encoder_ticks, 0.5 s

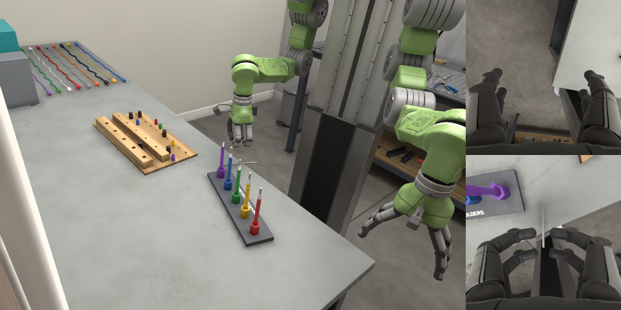R joints -1 -56 52 106 133 129 -101, 271 -194 89, -1 0 -100, -56 -83 1, 18, tips 19 -17 131, 18 17 131, -18 17 131, -18 -17 131. L joints 26 -16 72 55 122 145 -174, 452 376 177, 0 0 -100, 0 -100 0, 126, tips 18 74 147, 18 -74 147, -18 -74 147, -18 74 147. Torso joints 839. Base. Camera 1054 394 670, -67 -51 -54, -65 76 8
2036,1416,2636,3258,3567,3517,894,18,19,-17,131,18,17,131,-18,17,131,-18,-17,131,2340,1869,2869,2675,3436,3700,73,126,18,74,147,18,-74,147,-18,-74,147,-18,74,147,839,0,0,2048

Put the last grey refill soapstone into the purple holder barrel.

2036,1487,2513,3210,3662,3357,991,18,19,-17,131,18,17,131,-18,17,131,-18,-17,131,2340,1869,2868,2674,3436,3700,73,126,18,74,147,18,-74,147,-18,-74,147,-18,74,147,839,0,0,2048
